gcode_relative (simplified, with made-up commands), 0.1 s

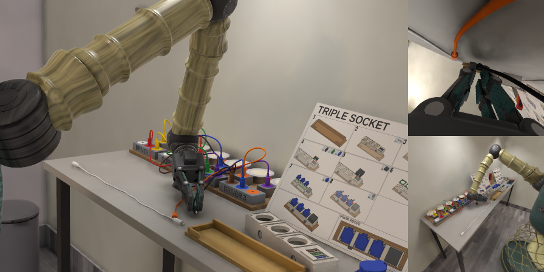R 539 -395 881, -78 -47 -42, 50 -86 2, 12. Camera -927 -932 1422, 92 32 -24, 34 -94 4

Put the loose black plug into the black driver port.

G91 G1 X5.3 Y3.7 Z12.8 A-0.2 B-3.5 C-0.8 S0.2
